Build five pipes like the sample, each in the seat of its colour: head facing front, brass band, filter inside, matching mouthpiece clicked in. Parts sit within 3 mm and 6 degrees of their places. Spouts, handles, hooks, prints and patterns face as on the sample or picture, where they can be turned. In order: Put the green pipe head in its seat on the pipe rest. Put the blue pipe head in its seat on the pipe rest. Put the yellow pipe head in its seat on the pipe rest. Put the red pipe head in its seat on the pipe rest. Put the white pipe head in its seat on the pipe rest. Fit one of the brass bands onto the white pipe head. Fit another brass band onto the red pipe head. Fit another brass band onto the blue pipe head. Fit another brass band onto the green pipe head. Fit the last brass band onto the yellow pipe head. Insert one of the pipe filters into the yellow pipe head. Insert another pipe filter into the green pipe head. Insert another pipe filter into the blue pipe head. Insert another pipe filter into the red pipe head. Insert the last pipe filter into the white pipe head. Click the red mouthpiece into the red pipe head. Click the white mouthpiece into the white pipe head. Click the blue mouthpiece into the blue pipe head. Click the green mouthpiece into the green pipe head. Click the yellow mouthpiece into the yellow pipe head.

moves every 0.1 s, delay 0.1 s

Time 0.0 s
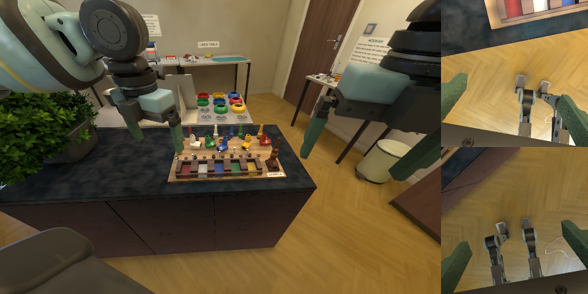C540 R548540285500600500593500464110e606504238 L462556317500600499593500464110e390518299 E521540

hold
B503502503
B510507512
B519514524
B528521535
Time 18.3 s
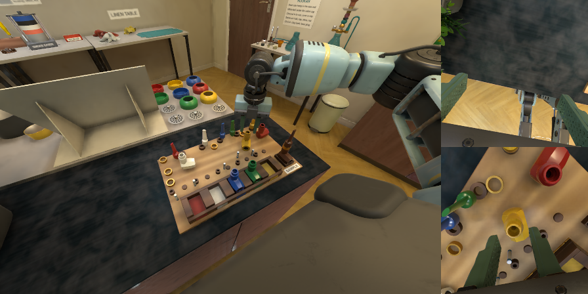C548 R526590352500600500598500481036e596529319 L405551256500600499587500549110e373515189 E471548

hold
hold
R499504499
R499508500501500500500
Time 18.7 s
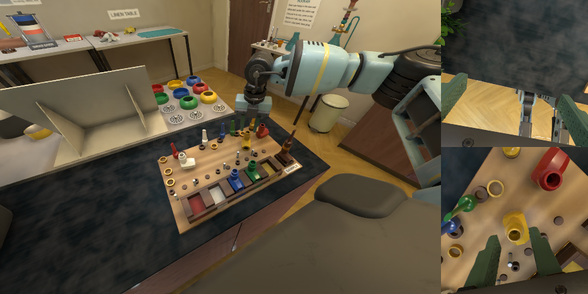C548 R526590352500600500598500481036e595530319 L405552256500600499587500549110e373515189 E471548

R500514500
R500517500
R500516500
R500511499
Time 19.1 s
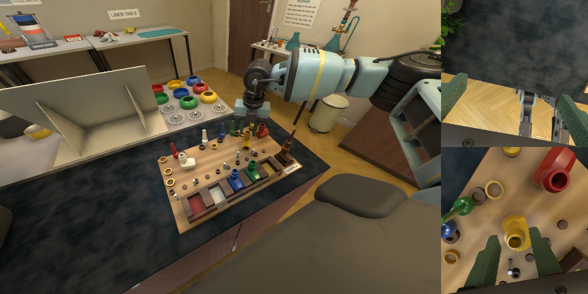C548 R525596352500600501598500481036e595532320 L405552256500600499587500549110e373515189 E471548

R500506500
hold
R500500500
hold
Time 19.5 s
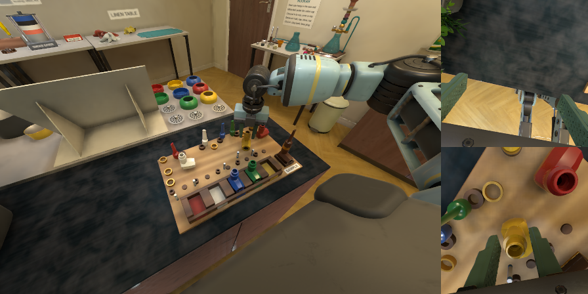C548 R525598352500600501598500481036e595533320 L405552256500600499587500549110e373515189 E471548

R500500500500500500464
hold
R500500500
hold
R500497500
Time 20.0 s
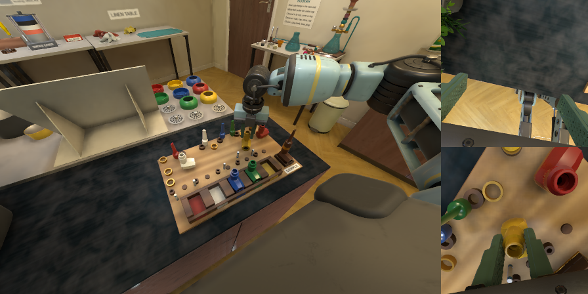C548 R525598352500600501598500481025e595533320 L405552256500600499587500549110e373515189 E471548

R500486500
R500473498
R504464490500495500500
R509464479500488500500
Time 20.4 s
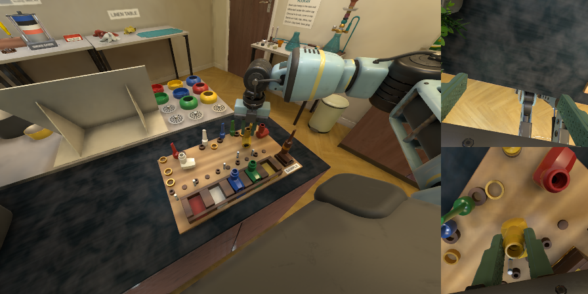C548 R526591351500600501598500482025e597530319 L405552256501600499587500549110e373515189 E471548

R515478467499480500500e523491487
R519495458499475500500
R520506455499474500500
R519511455500474499500
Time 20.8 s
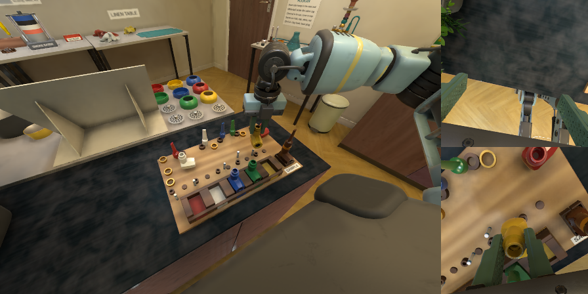C548 R532582338499600501600500508025e605527314 L406551256501600499587500549110e373515189 E471548

R516512463500478499500
R512509473499484500500
R506505486499492500500
hold
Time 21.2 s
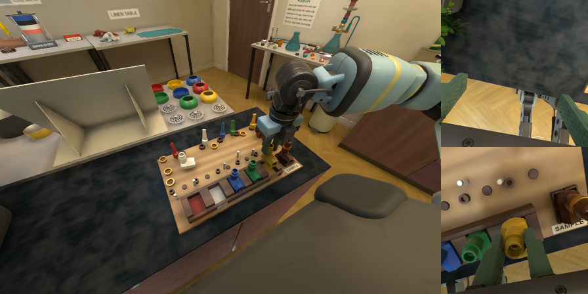C548 R539587321500600501591500541025e615531308 L406551256501600499587500549110e373515189 E471548

hold
R500500500
hold
R500502500
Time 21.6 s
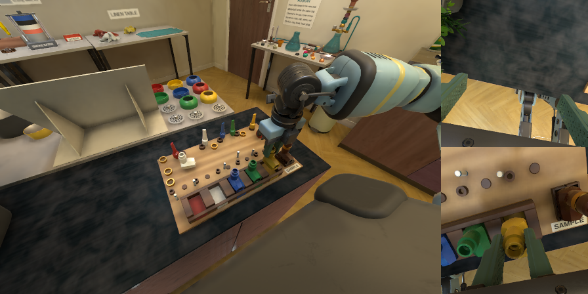C548 R539587321500600501591500542025e615531308 L406551256500600499587500549110e373515189 E471548

R499505500
R499508500
R500509500
R500511500e500499501
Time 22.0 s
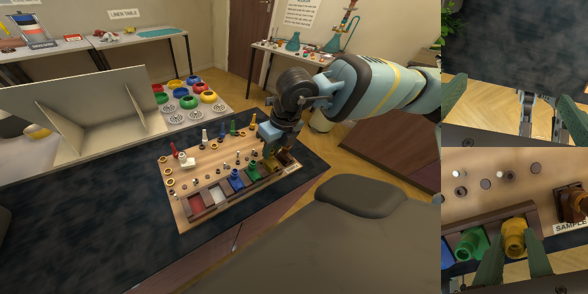C548 R539590321500600501591500542025e615532308 L406551256500600499587500549110e373515189 E471548

R500512500
R500509500
R500506500
R500502500
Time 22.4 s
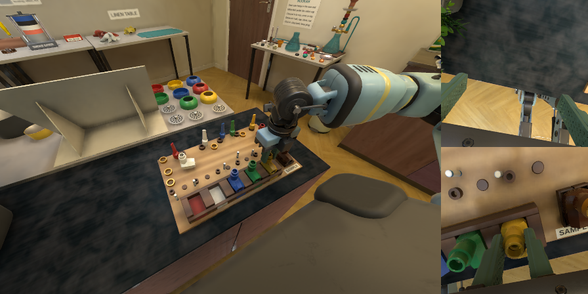C548 R539595321500600501591500542025e615533308 L405552256501600499587500549110e373515189 E471548

R500501500
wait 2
R500501500500501500510
hold
R500501500500500500500
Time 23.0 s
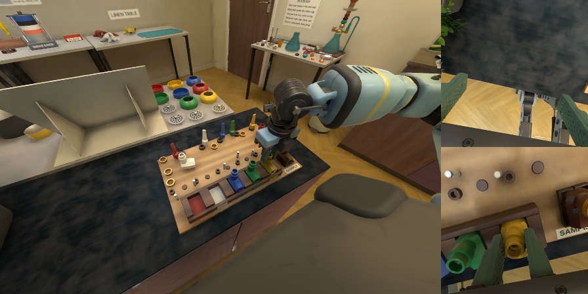C548 R539595321500600501591500541035e615533308 L405552256500600499587500549110e373515189 E471548

hold
R500493500
R500481500
R500472507
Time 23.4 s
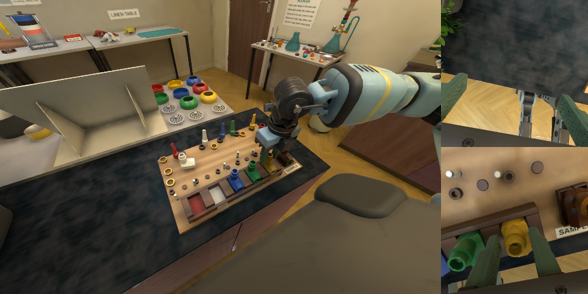C548 R539591321500600501591500541035e615532308 L405552256500600499587500549110e373515189 E471548

R501470519500499500500
R502477532500498500500
R503491540499498500500
R504504545499498500500
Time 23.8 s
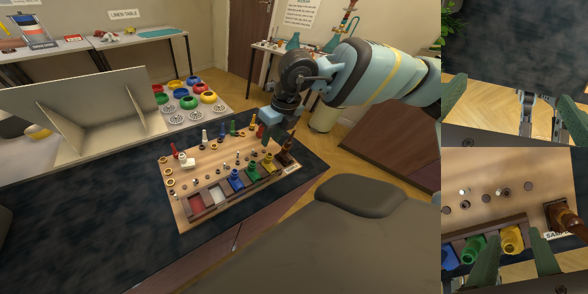C548 R539582331500600501590500543035e614530309 L405552256500600499587500549110e373515189 E471548

R504512545500497500500e489499507
R504515544501497500500
R503514544501498500500
R503513540500498499500
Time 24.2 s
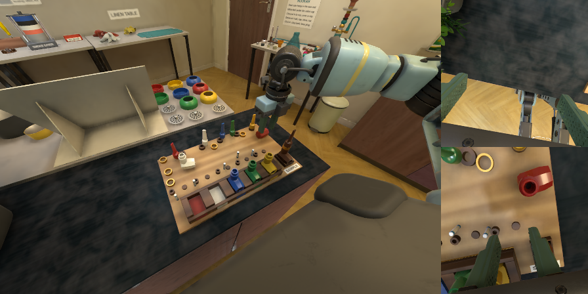C548 R541588353499600500589501546035e608531313 L405552256500600499587500549110e373515189 E471548

R503509533
R502505521501499500500
R501502509
hold
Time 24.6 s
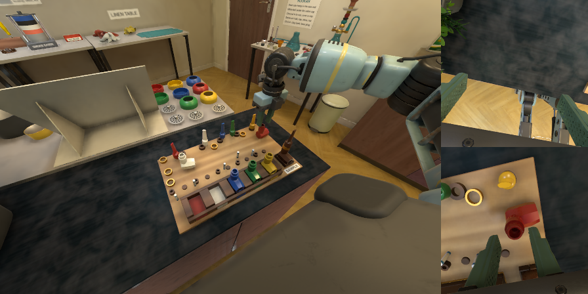C548 R542590362500600500588500548035e603532316 L405552256500600499587500549110e373515189 E471548

hold
R499503500
R499508501
R499514501
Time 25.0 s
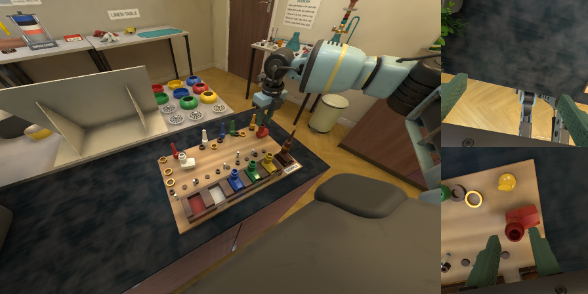C548 R542592363500600500588500548035e603532316 L405552256500600499587500549110e373515189 E471548

R500517500
R500515500
R500511500
R500506500
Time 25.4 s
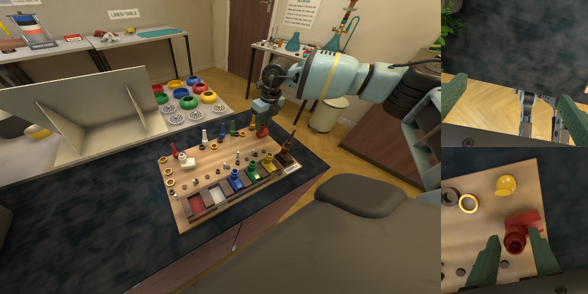C548 R542597363500600500588500548035e603534316 L405552256500600499587500549110e373515189 E471548

hold
hold
R500500500500499500465
hold
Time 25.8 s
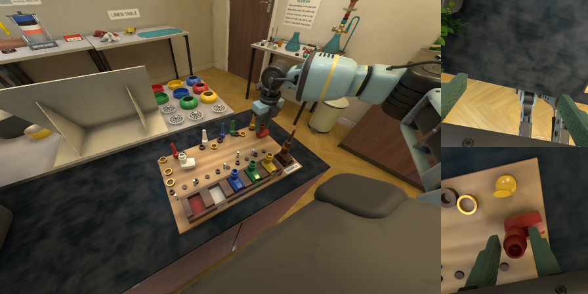C548 R542598363500600500588500548026e603535316 L405552256500600499587500549110e373515189 E471548

hold
hold
R499499498500501500500
R492492490500506500500
R485483482500512500500e499490500
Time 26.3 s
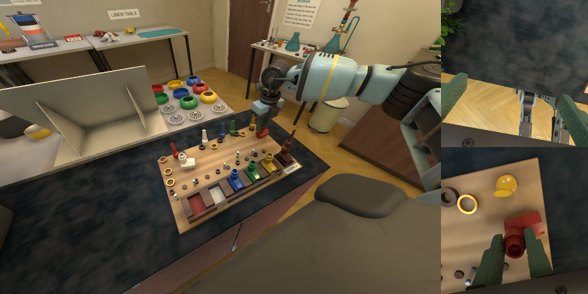C548 R541598362500600500588500547025e603534316 L405552256500600499587500549110e373515189 E471548

R478476474500518500500e497486501
R473473467500521500500
R471474465500522500500
R470474465500523501500
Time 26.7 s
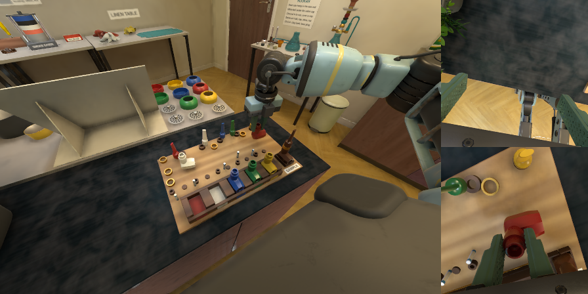C548 R531587350500600501598500522025e600528317 L405551256500600499587500549110e373515189 E471548

R469476464499524501500
R469478463499525500500e480484506
R469481462500525500500e477483506
R468483461500525500500e475484506
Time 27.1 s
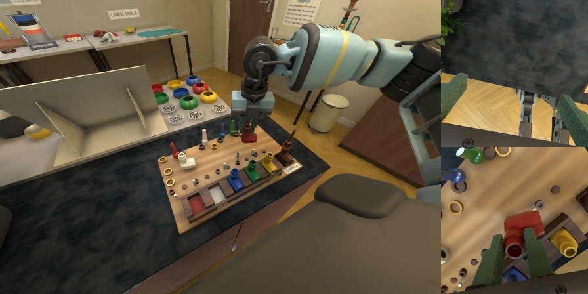C548 R518577334500600501599500485025e592522319 L405551256500600499587500549110e373515189 E471548

R467486460499526501500e472486506
R467490460499526501500e469485505
R467495460500526501500e466485504
R467501460500527500500e462486503
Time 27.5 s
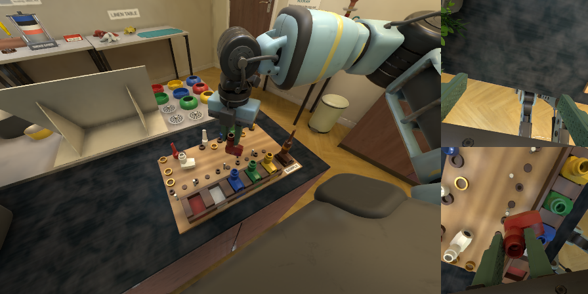C548 R504572316500600501586501449025e579516322 L405552256500600499587500549110e373515189 E471548

R467508461499527500500
R468514462499526501500
R470522463500524501500
R474528467500521500500
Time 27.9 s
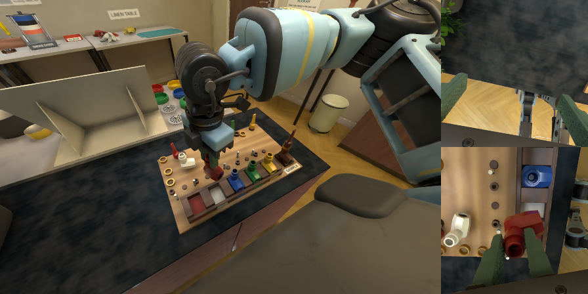C548 R490576299500600500560501420025e560513322 L405551256500600499587500549110e373515189 E471548

R480528475500516500500e468504499
R486522484500511501500
R493513492500506501500
hold
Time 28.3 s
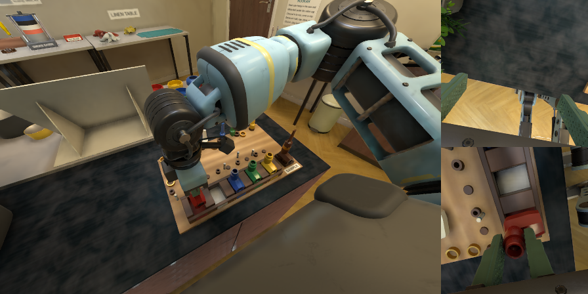C548 R482587289500600501542501409025e549515322 L405552256500600499587500549110e373515189 E471548

R500500500
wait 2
R501500501
R501501503
R501502503
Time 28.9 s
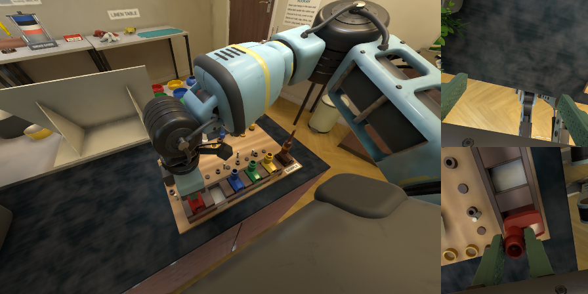C548 R482588290499600501541501409025e550516322 L405552256500600499587500549110e373515189 E471548

R500504501
R500507500
R500509500
R500511500
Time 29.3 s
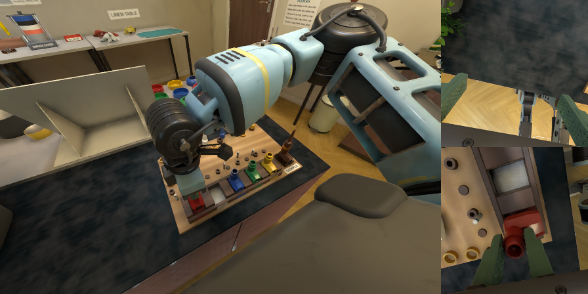C548 R482590290499600501541501409025e550517322 L405552256500600499587500549110e373515189 E471548

R500511499
R500509499
R500506500
R500503500
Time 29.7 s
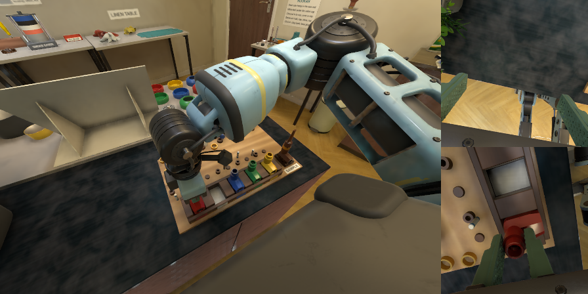C548 R482594290499600501541501409025e549520323 L405552256500600499587500549110e373515189 E471548

R500501500
hold
hold
R500501500500501500511
hold
